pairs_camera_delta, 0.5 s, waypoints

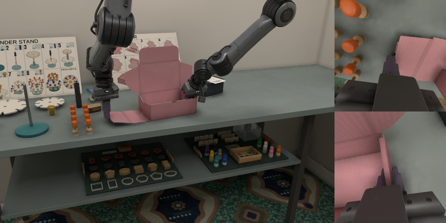R 94 -39 1410, -23 60 77, 91 -15 39, 13. L -242 13 1262, 0 92 38, 91 -16 39, 0. Base. Camera 522, 1 -93 -38

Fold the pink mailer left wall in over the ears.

R: position x=+0 y=+4 z=+1 rotation rx=+0.7 ry=-0.4 rz=+0.1 grip=-6 | L: position x=+20 y=-34 z=-9 rotation rx=+9.4 ry=+7.9 rz=-19.5 | base forward=+0 left=+0 turn_left=+0.0
